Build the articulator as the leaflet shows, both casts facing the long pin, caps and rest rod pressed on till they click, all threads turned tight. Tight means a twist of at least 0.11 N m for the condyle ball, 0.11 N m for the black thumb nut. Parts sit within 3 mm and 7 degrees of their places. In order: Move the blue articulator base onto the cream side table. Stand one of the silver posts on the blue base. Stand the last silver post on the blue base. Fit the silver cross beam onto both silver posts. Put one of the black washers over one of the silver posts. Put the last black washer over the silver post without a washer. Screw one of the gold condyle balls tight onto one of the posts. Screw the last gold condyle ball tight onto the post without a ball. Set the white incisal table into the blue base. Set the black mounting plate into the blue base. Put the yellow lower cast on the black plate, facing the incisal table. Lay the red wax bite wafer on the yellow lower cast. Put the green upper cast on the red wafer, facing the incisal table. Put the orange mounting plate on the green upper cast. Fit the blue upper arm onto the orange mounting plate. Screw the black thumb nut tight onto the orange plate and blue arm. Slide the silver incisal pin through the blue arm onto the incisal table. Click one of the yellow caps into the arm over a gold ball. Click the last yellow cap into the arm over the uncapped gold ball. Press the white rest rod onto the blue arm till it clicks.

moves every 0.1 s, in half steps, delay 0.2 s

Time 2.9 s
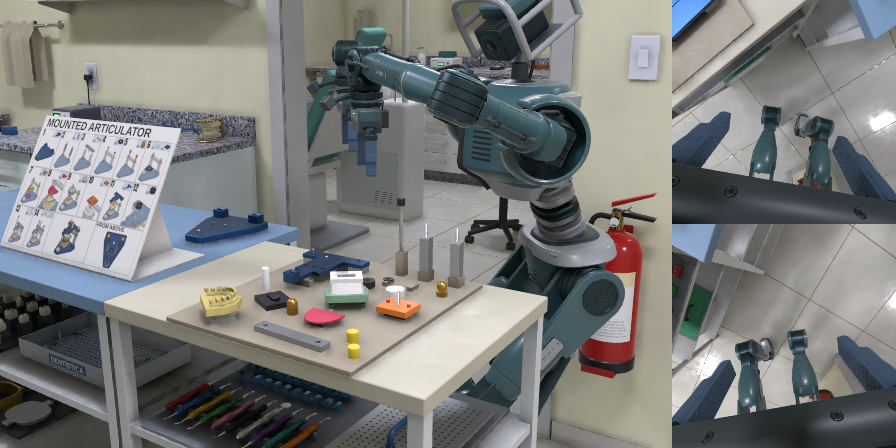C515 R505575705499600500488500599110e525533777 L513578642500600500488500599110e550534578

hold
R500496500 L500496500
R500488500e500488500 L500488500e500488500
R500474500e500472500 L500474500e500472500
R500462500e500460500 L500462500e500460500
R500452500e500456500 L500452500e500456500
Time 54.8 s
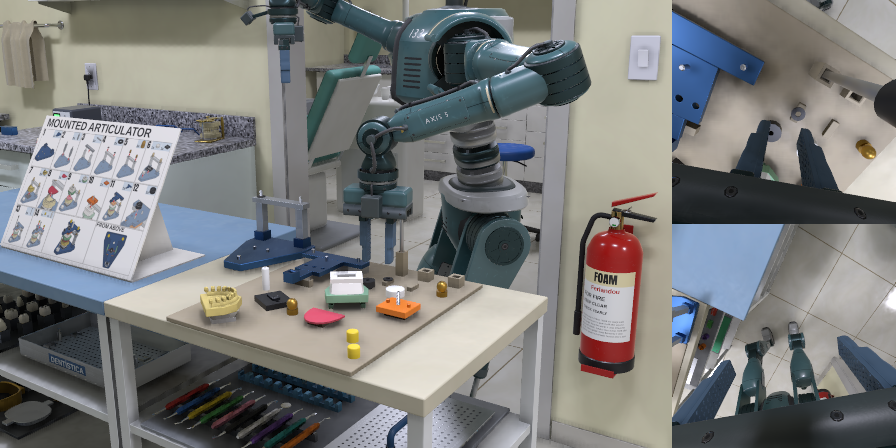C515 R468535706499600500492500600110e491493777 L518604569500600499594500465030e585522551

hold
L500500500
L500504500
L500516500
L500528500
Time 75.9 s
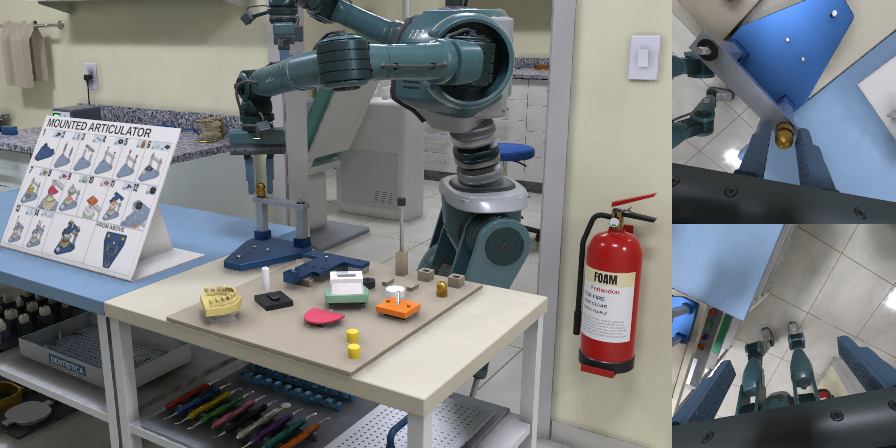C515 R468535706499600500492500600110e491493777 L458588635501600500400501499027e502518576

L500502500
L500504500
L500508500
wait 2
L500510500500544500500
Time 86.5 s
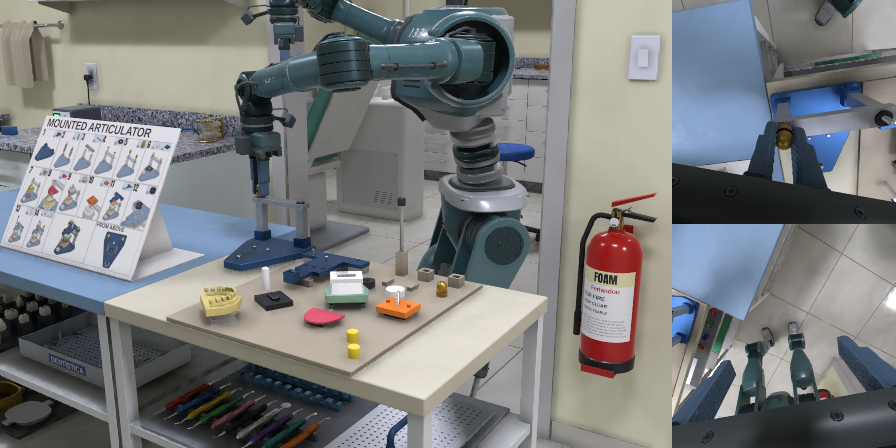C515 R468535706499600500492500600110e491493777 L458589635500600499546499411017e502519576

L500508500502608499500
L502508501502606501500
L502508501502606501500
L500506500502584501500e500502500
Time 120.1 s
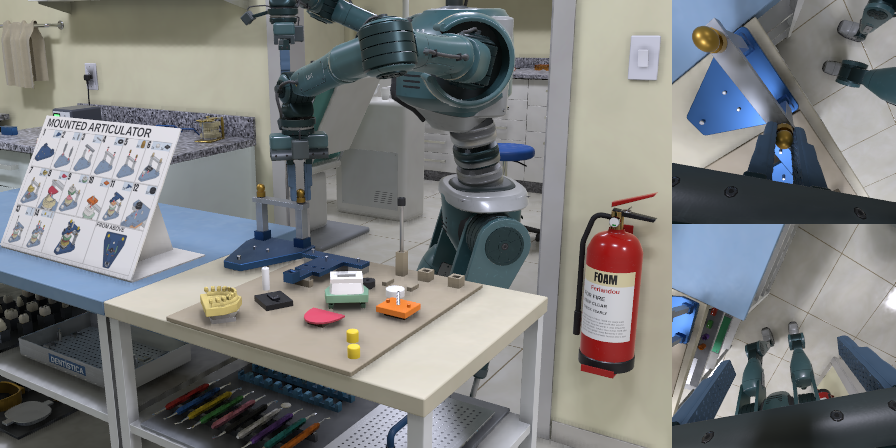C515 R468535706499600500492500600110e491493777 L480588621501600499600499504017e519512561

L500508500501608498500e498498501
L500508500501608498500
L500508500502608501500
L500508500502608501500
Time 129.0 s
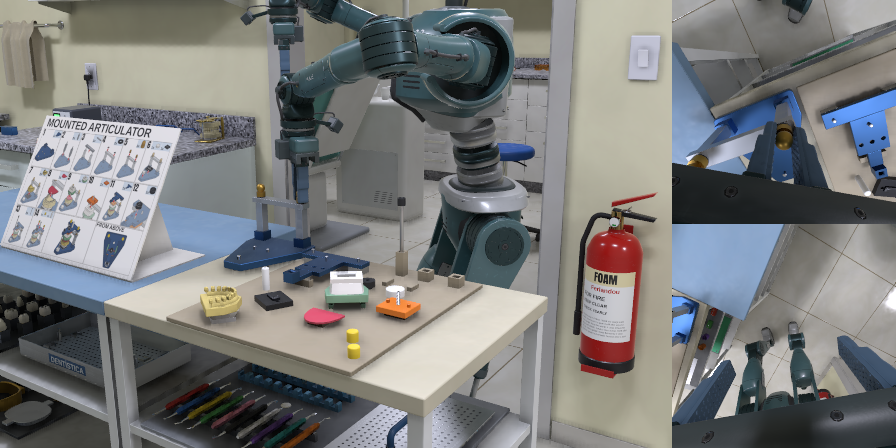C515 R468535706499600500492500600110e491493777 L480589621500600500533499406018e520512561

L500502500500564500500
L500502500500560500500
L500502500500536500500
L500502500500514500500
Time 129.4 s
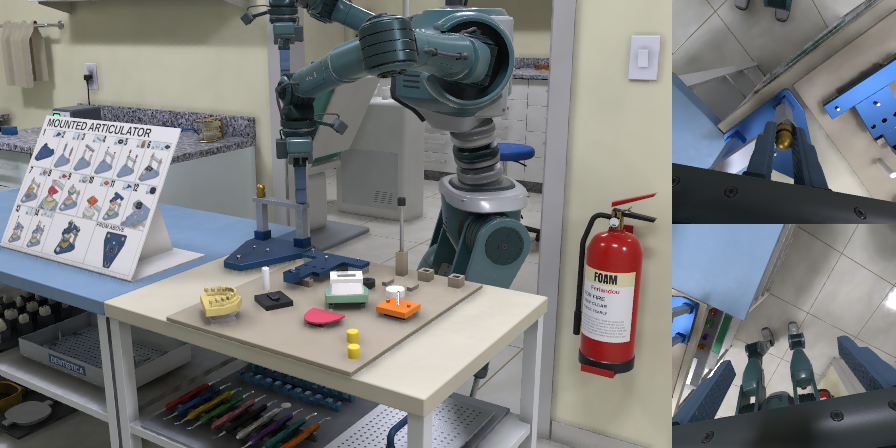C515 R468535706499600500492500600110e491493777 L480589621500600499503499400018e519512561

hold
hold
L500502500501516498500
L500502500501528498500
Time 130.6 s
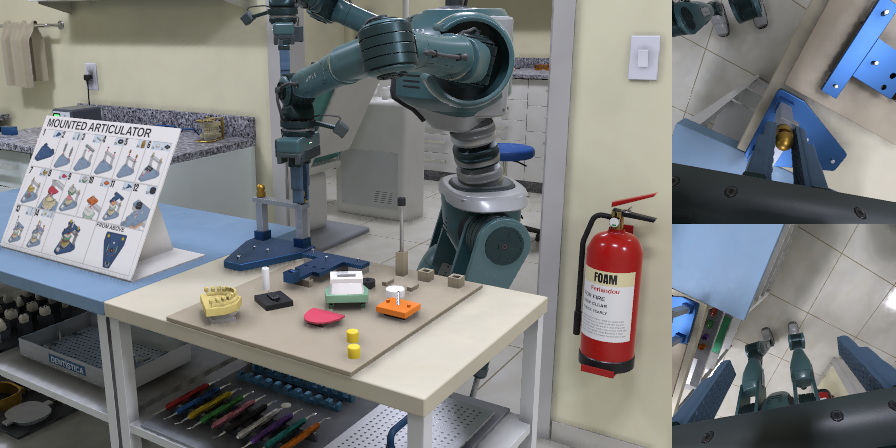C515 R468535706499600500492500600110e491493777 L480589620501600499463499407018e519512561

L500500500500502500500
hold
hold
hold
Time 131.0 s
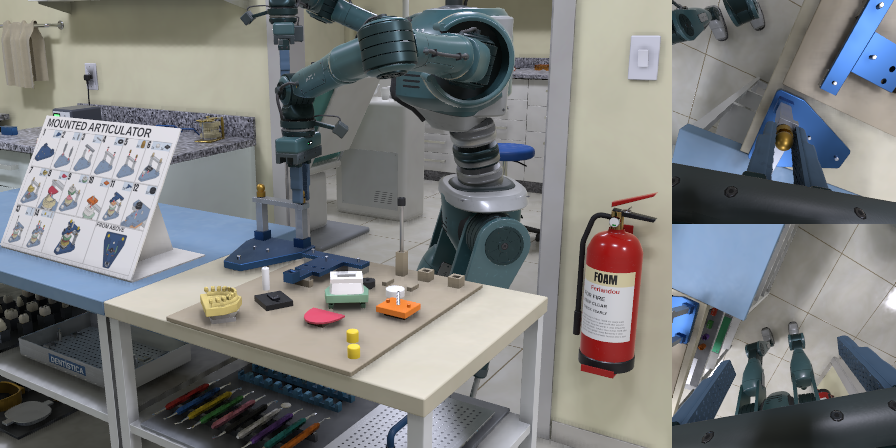C515 R468535706499600500492500600110e491493777 L480589620501600499460499408018e519512561

L499500502500502500510
L500500500500500500509
L500500500
hold
hold
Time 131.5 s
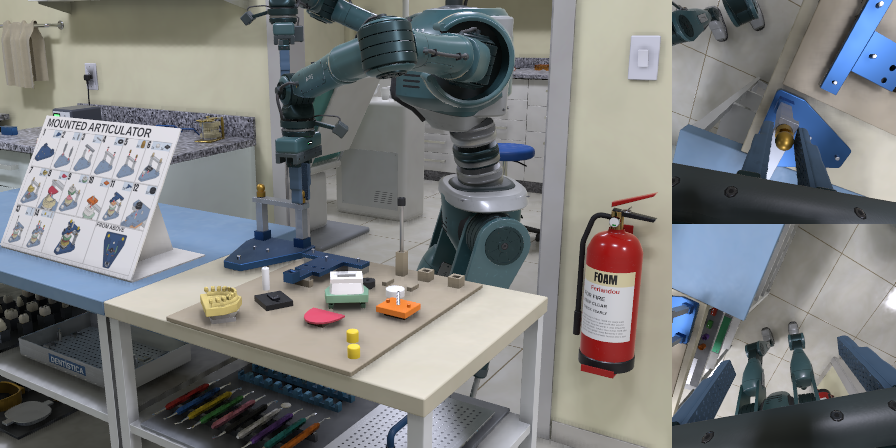C515 R468535706499600500492500600110e491493777 L480589621501600499460499409027e519512561

hold
L500478500
L502456499
L511452485500486500500
L521464467500472500500
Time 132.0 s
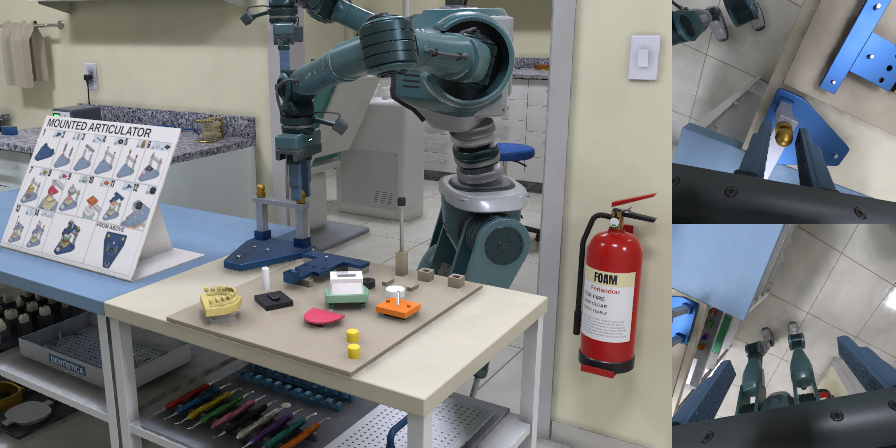C515 R468535706499600500492500600110e491493777 L480586621500600499460500408027e520511561

L531486453500464500500e557500470
L535504446500464500500
L535516446500464500500
L535520446500462500517
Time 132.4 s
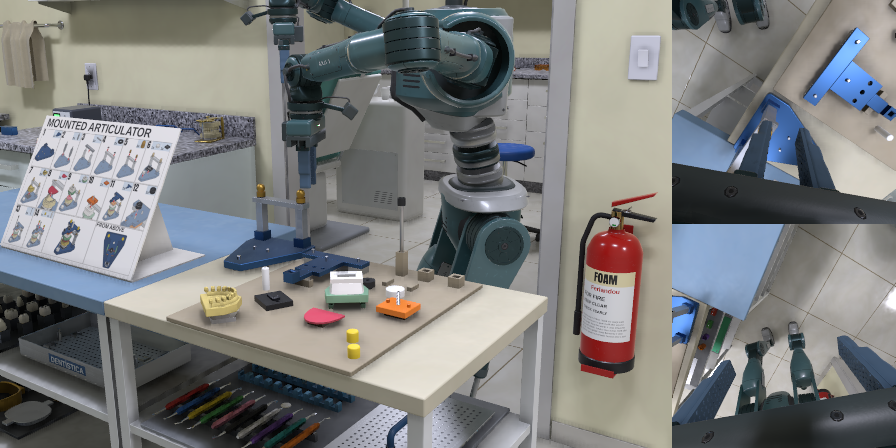C515 R468535706499600500492500600110e491493777 L485580613500600500479500402027e528510556

L535522446500462500500
L535522446500464500500
L535522446498464499500
L535520446498464499500
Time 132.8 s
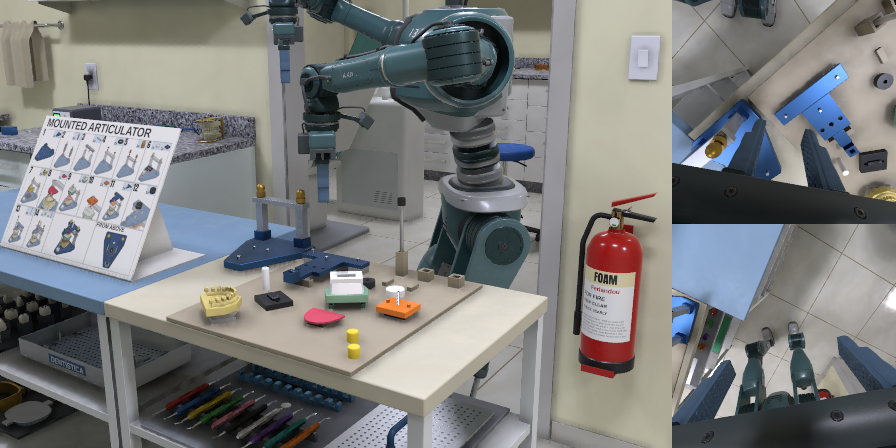C515 R468535706499600500492500600110e491493777 L492584601500600500507500400043e543515550

L535520446500464500500
L535522446500462500500
L533522447500462500500
L534522445500464500500
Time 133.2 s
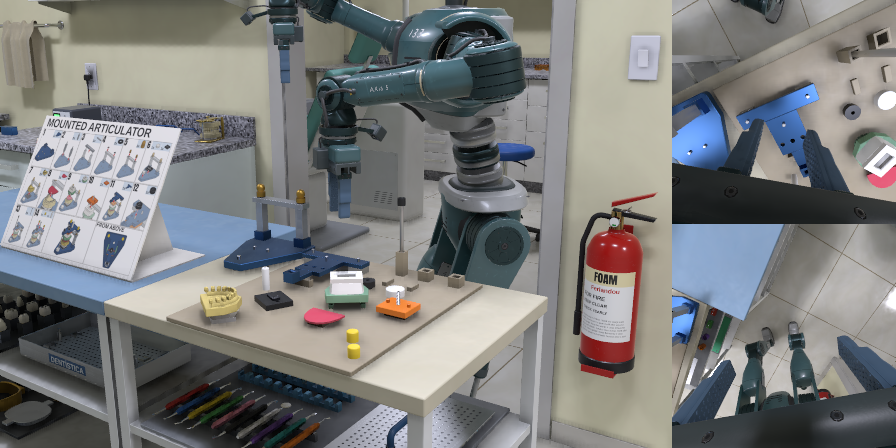C515 R468535706499600500492500600110e491493777 L500589590500600500533500406044e559521548

L535520446498464499500e566526510
L535520446498464499500
L535522446500464500500
L535522446500464500500
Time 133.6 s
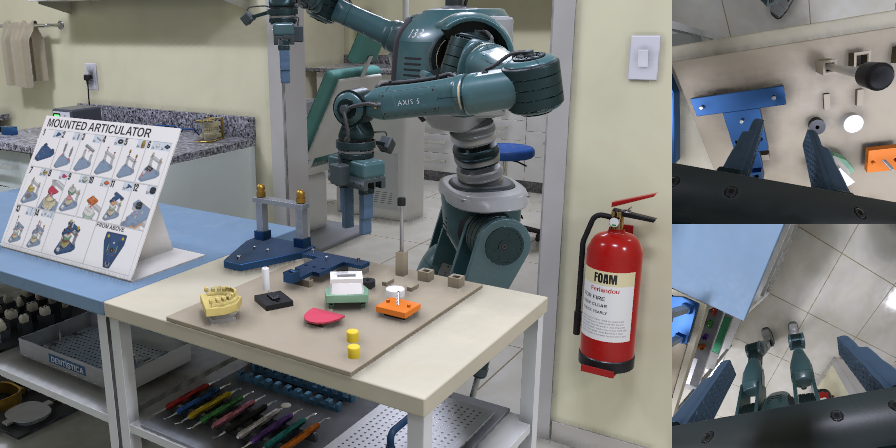C515 R468536706499600500492500600110e491493777 L508593578500600500558500418044e574526549

L534520445500462500500
L535522448500462500500e549516519
L535524448498464499500e542518519
L532528449498464499500e535514517
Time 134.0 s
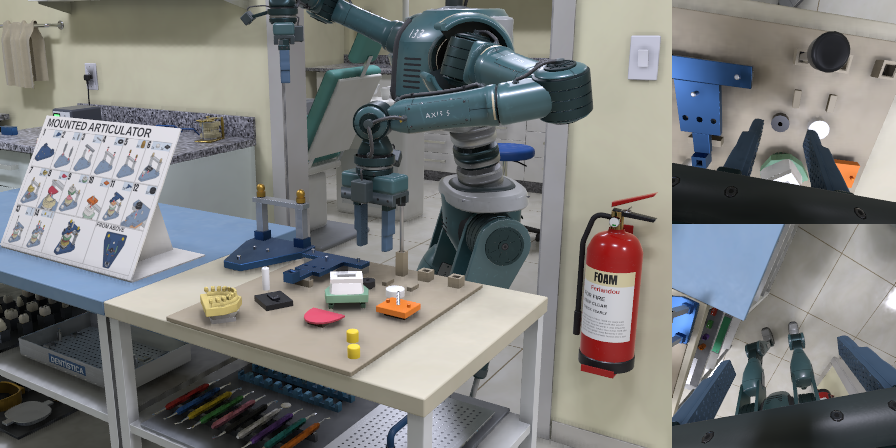C515 R468535706499600500492500600110e491493777 L515598566500600500578500437044e587530552

L526532458500468500500e526506512
L520532470500472500500e517502507
L511522485e505504504
L504508495498494499500
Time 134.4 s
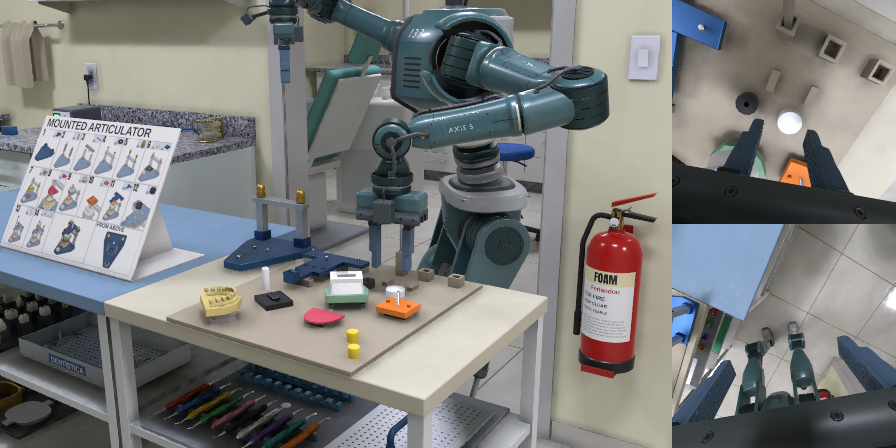C515 R468535706499600500492500600110e491493777 L522604557500600500591500459044e595532555

hold
hold
L500518500
L500536500501498498500
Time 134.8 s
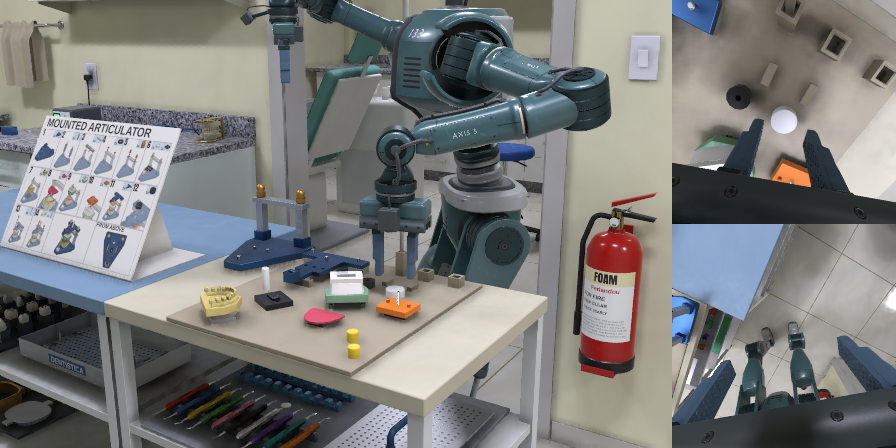C515 R468535706499600500492500600110e491493777 L523606555500600499593499464044e595533556

L500538500e481482488
L500530500500498500500e484484491
L500516500e491490495
hold
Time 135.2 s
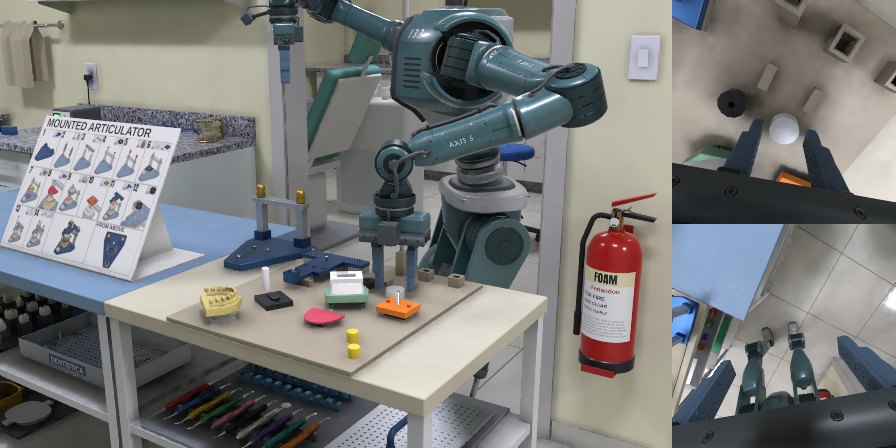C515 R468536706499600500492500600110e491493777 L523612555501600499593498464044e593531554

hold
L500500500500500500460
L500500500500500500460
L500500500500500500460
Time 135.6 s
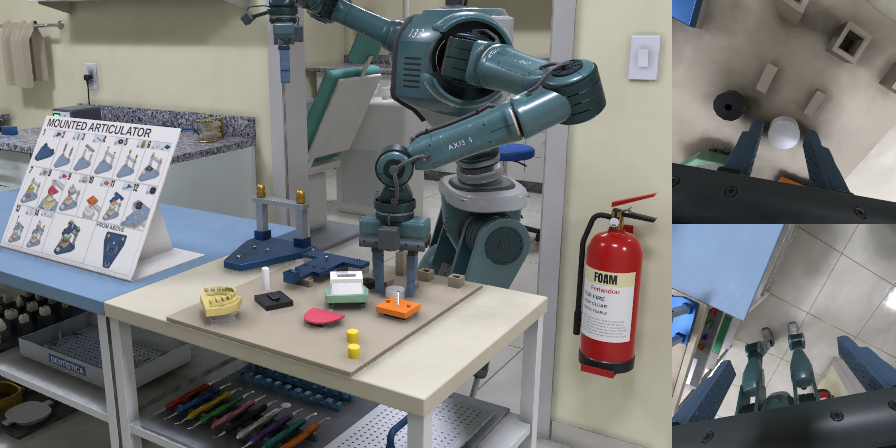C515 R468535706499600500492500600110e491493777 L523614555501600499594499465043e592530554

hold
hold
hold
L497476503500492500500
L489452507500484500500
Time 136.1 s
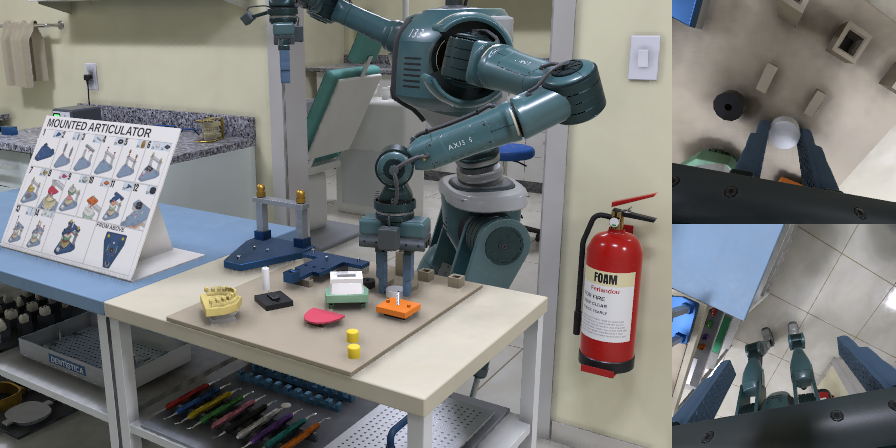C515 R468535706499600500492500600110e491493777 L523614555501600499594499465031e592530554

L469444520500474500500
L446452534502466501500
L430470543502462501500
L423486547500462500500
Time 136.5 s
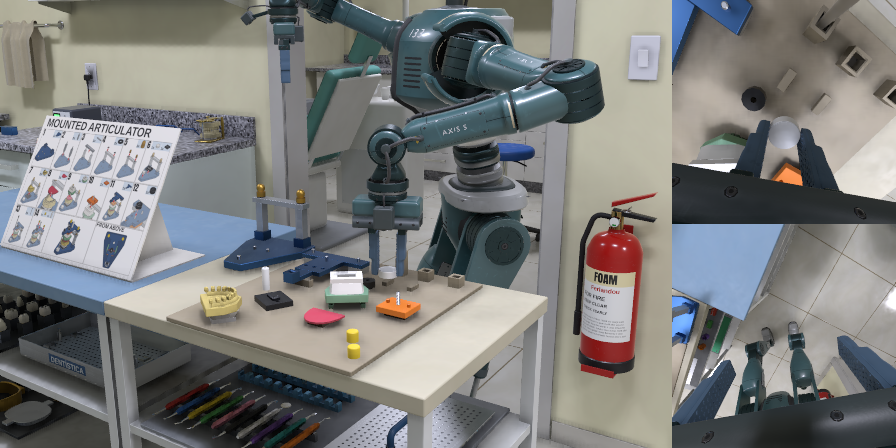C515 R468535706499600500492500600110e491493777 L518604558501600499598499479031e591529554

L420496551500462500500
L420500551500462500500
L421504551502460501500
L420502551502460501500
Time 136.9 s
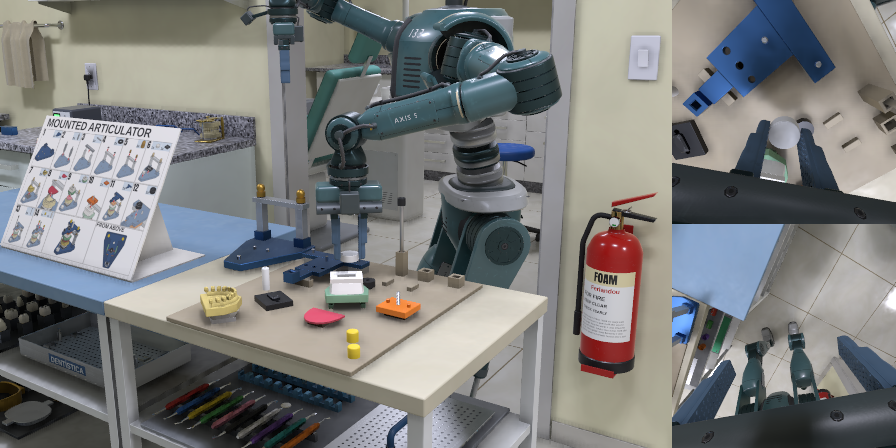C515 R468535706499600500492500600110e491493777 L502602569501600499600499507031e573525548

L420502551500462500500
L420502551499462502500
L420502549499462502500
L422502549502462501500
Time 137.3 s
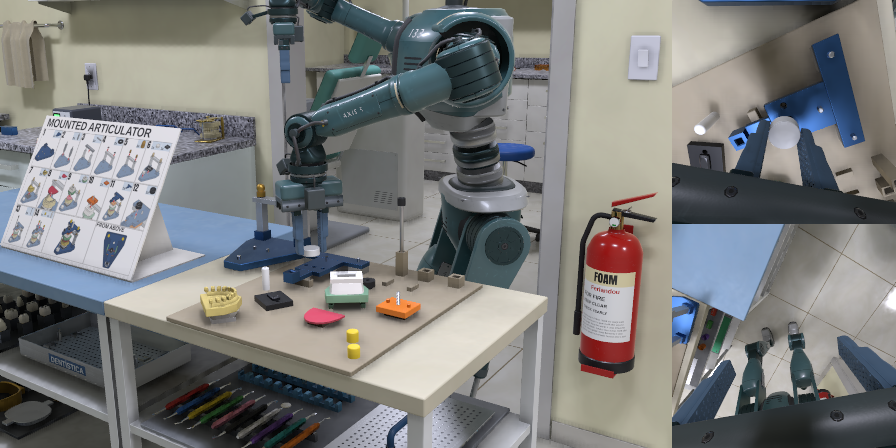C515 R468535706499600500492500600110e491493777 L484602579501600499594499535031e549520549

L420502551502462501500
L420502551499460502500e414494541
L422504549499460502500e414494549
L425508548500462500500
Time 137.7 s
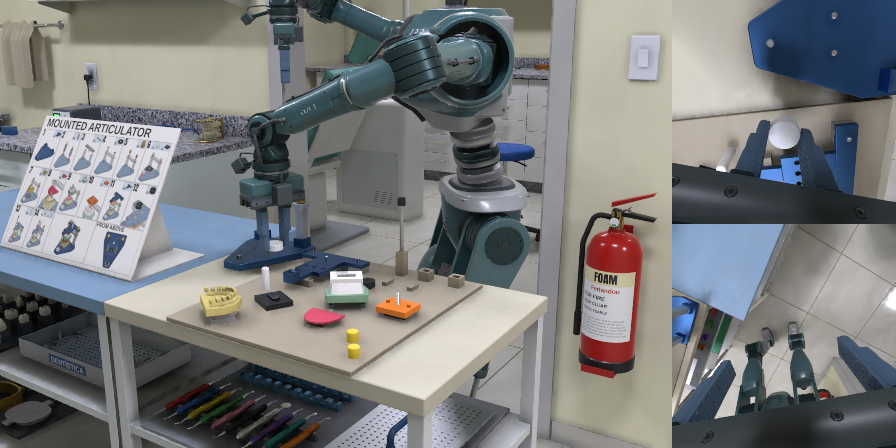C515 R468535706499600500492500600110e491493777 L467603590501600500580500560031e529519555

L438516538500468500500
L454522528499476502500
L477518514499486502500
hold
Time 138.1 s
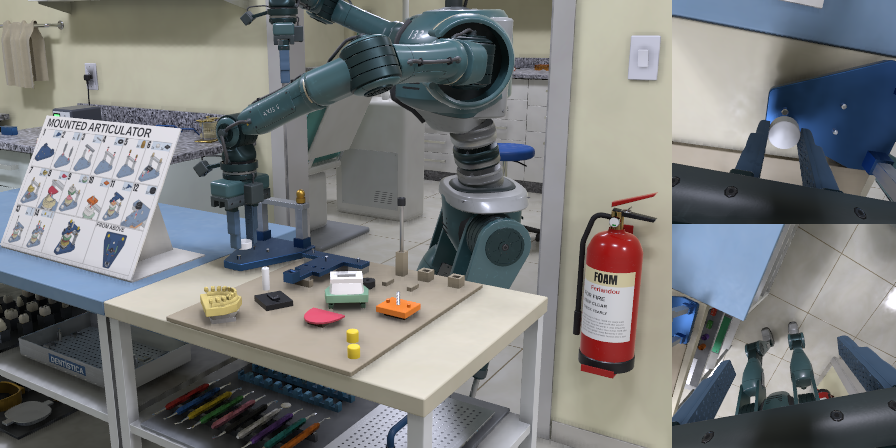C515 R468535706499600500492500600110e491493777 L452605599501600499561500579031e513519565

L500500500
hold
hold
L501506498
L502512499
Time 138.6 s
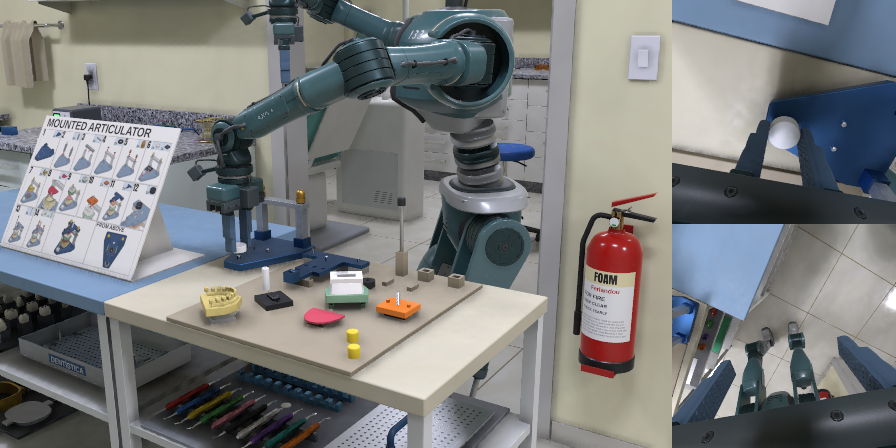C515 R468535706499600500492500600110e491493777 L451607601500600499558501581031e510520567

L502514499501500498500
L500512500
L498512499
L500514500
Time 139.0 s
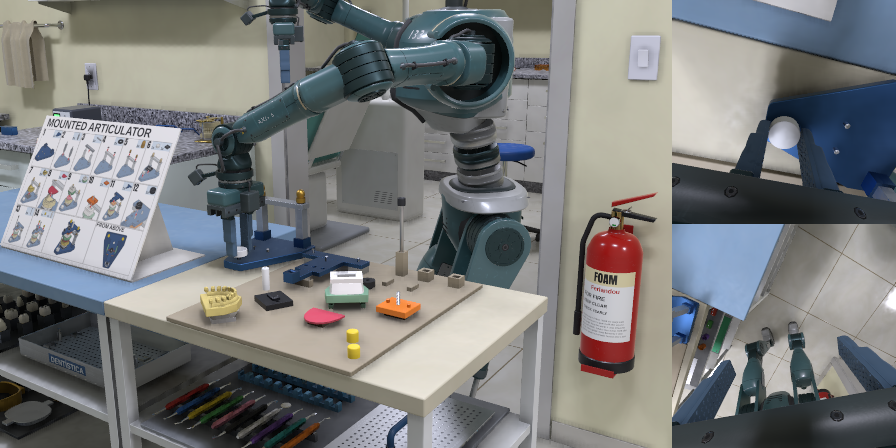C515 R468535706499600500492500600110e491493777 L451609600501600499558500581031e510521568

hold
hold
hold
L500502500500500500510
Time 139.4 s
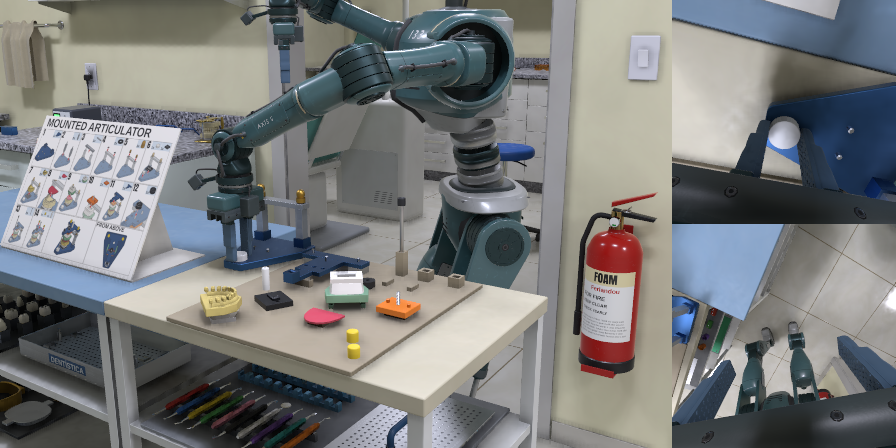C515 R468535706499600500492500600110e491493777 L451611600501600499558500581031e509523568

hold
hold
hold
hold
hold
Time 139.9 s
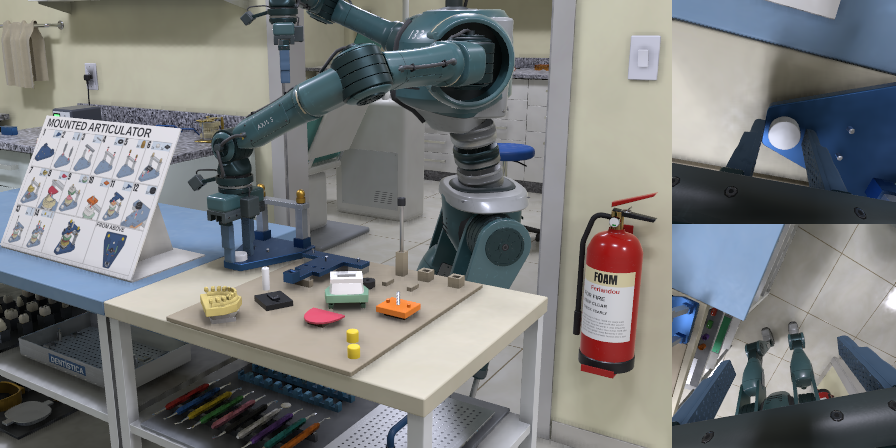C515 R468535706499600500492500600110e491493777 L451612600501600499558500581041e509523568

L501478496500494500500
L503458490500488500500
L511454472500478500500
L519462451500470500500
L525474439500464500500e544484467
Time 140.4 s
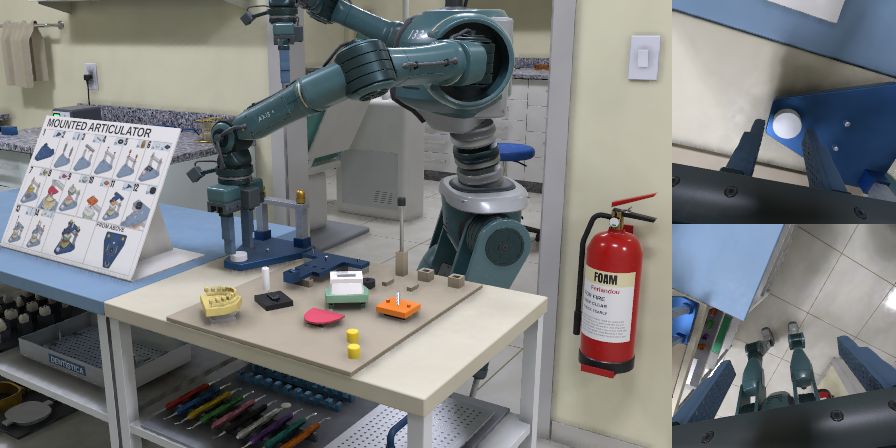C515 R468535706499600500492500600110e491493777 L451606599500600499553500585041e511521567

L527482433500464500525e545484470
L527490433500464500500
L527492433500464500500
L527492431500464500500
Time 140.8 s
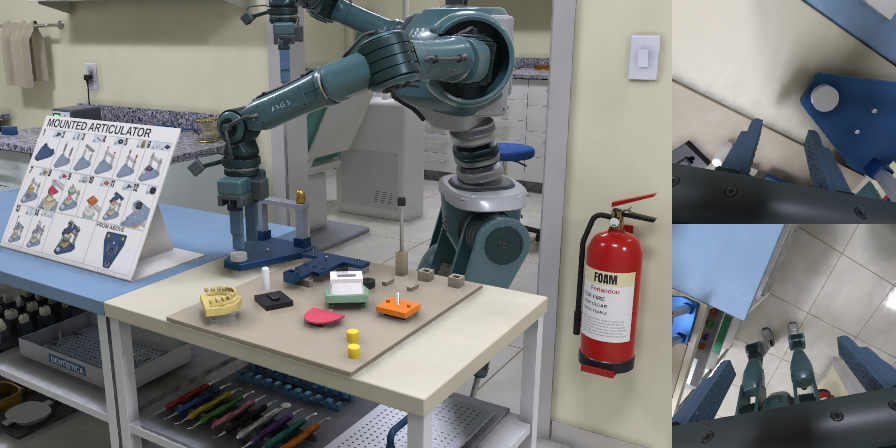C515 R468536706499600500492500600110e491492777 L457601586500600500529500596050e520517560

L527492431500464500500
L527492431498464499500
L527492433498464499500
L527494433500464500500
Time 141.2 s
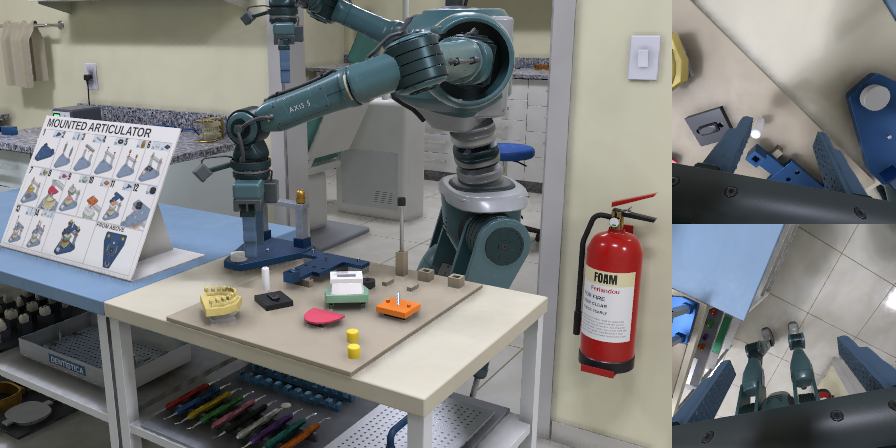C515 R468535706499600500492500600110e491493777 L463599571500600500503500600066e530518555

L527498431500464500500
L527508433500464500500
L523518438500466500500e523502494
L518532455500470500500
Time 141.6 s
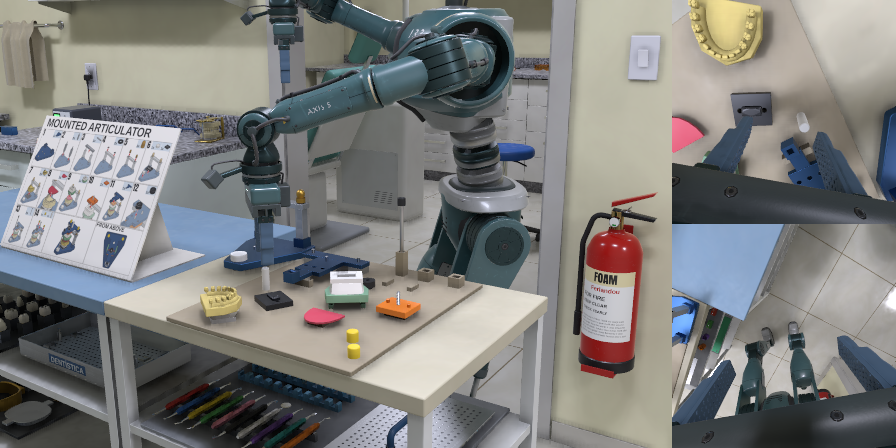C515 R468535706499600500492500600110e491493777 L468598556500600499476501597066e539519551

L510536474500474500500
L505526489
L501510496498496499500
hold
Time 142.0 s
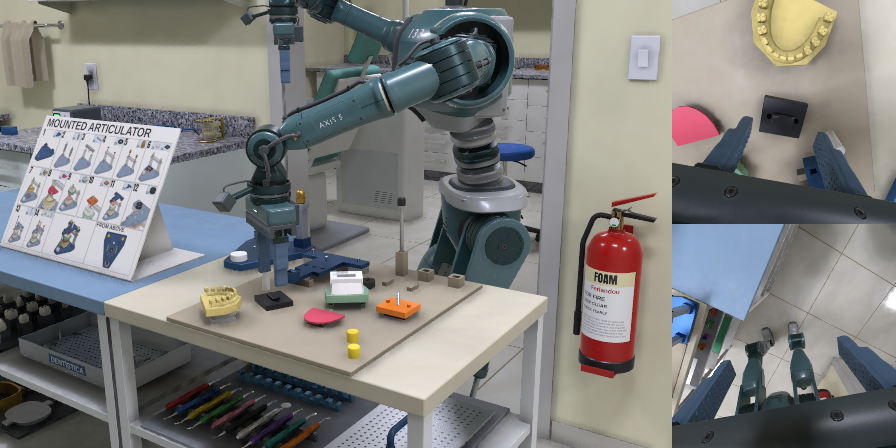C515 R468535706499600500492500600110e491493777 L472604548500600500456500590066e541520550

L500500500500500500500
hold
L500504500
L499522502
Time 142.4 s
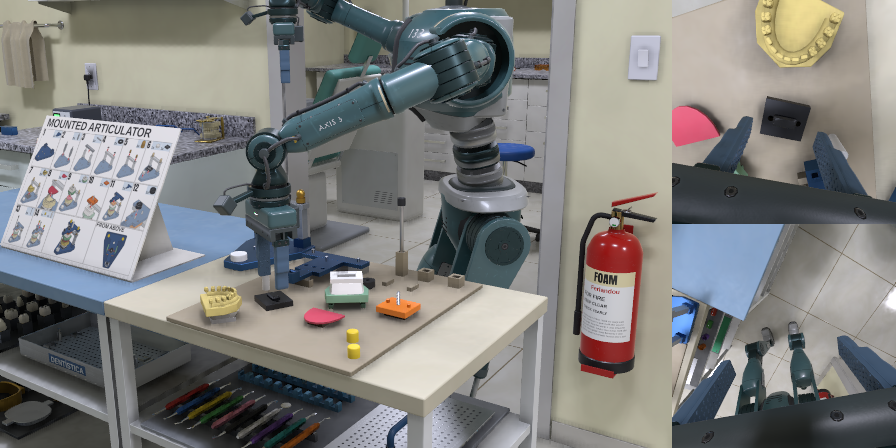C515 R468535706499600500492500600110e491493777 L472605548500600499456501590066e541520550

L499540502
L500542500
L500534500500498500500
L500518500
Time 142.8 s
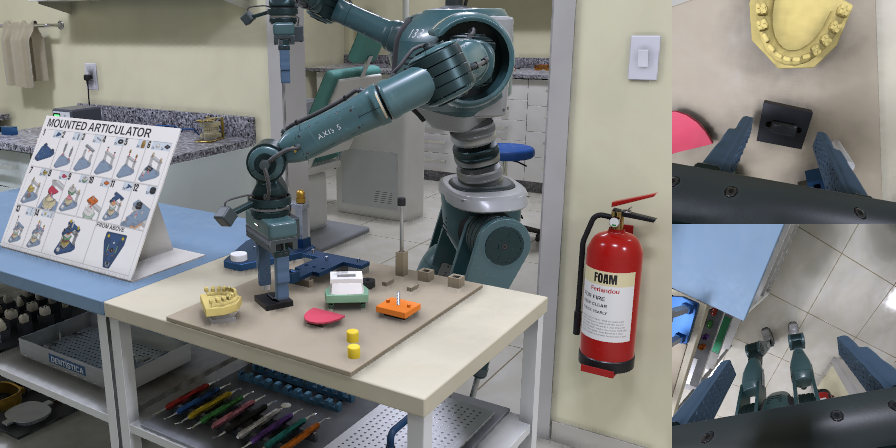C515 R468535706499600500492500600110e491493777 L472611548501600499456501590066e539522551

L500506500500500500500
hold
L500500500500500500460
L500500500500500500460
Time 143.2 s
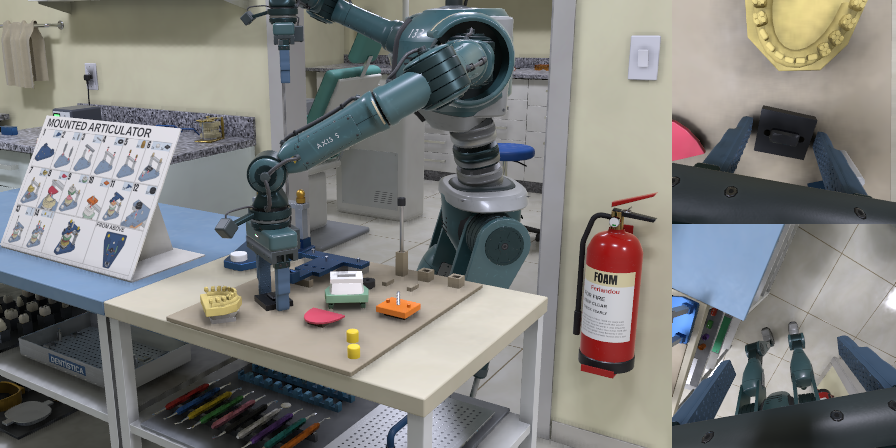C515 R468535706499600500492500600110e491493777 L472614548501600499455501589066e538523551

L500500500500500500460
L500500500500500500460
L500500500500500500490
L500500500500500500490
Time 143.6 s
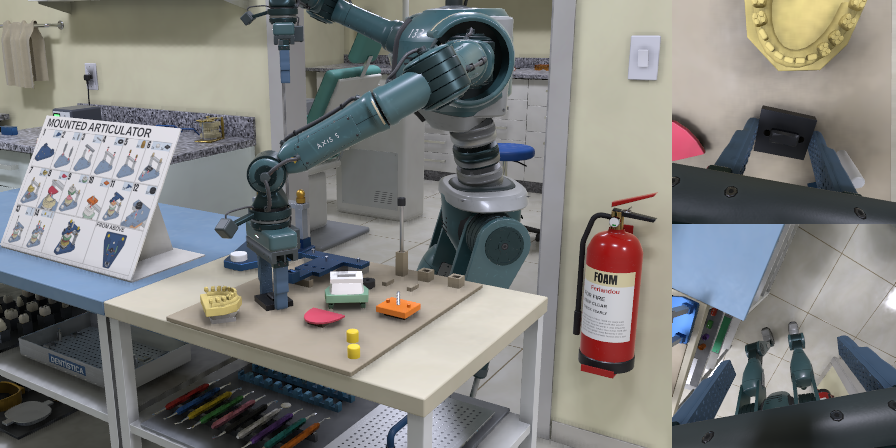C515 R468535706499600500492500600110e491493777 L472614548501600499455501589053e538523551

L500500500500500500490
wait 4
L500476500500498500500
L499450504500494500500
L497428522500488500500
L493422544500482500500e513476498
L486444573500482500500e493480502
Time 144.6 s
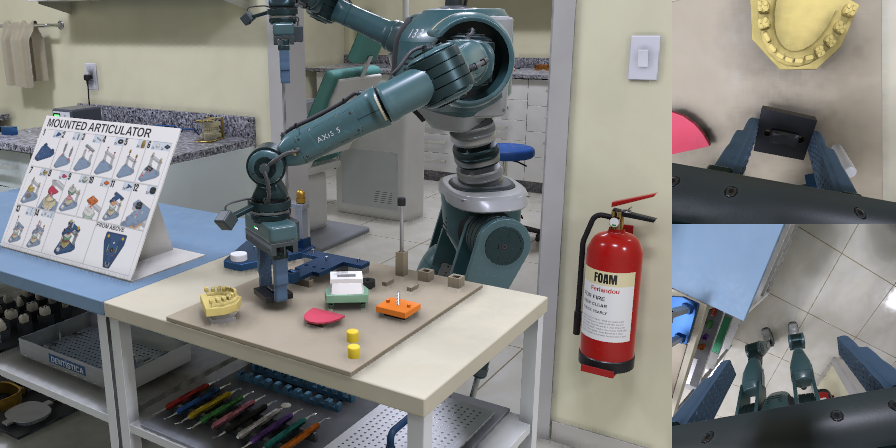C515 R468535706499600500492500600110e491493777 L472609548500600499453501589053e540522551

L484474593501482498500e477486508
L482498605501480498500e460490513
L482510607500480500500e453492517
L480514605502480501500e447494521
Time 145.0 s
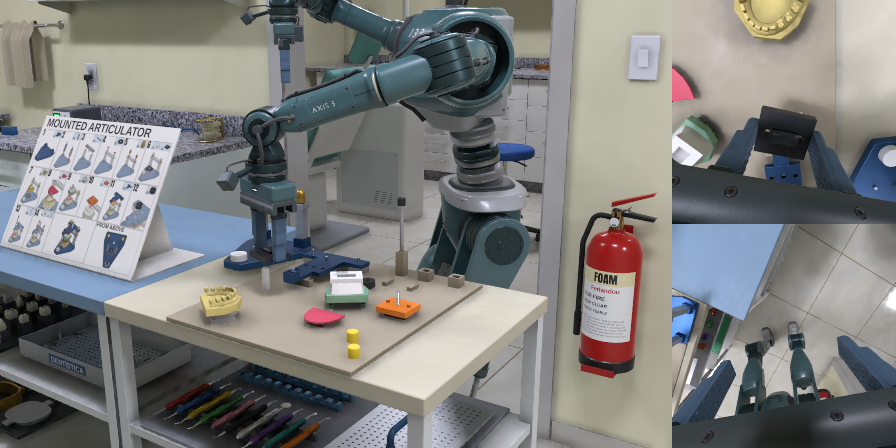C515 R468535706499600500492500600110e491493777 L469597562500600499442501582053e539518551

L480514605502482501500
L480512607502482501500
L482514607500480500500
L483518604500480500500
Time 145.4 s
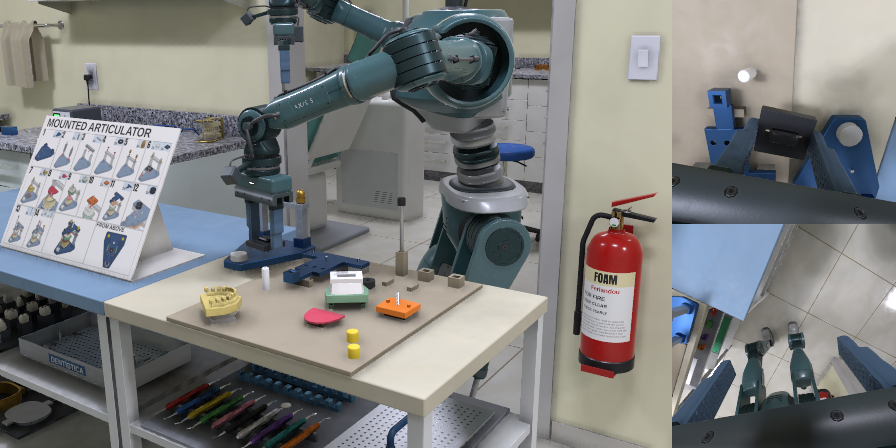C515 R468536706499600500492500600110e491493777 L465600585500600499431501572053e528517556

L482520599500482500500e436502545
L485524577502484501500
L491528550502488501500
L495520524
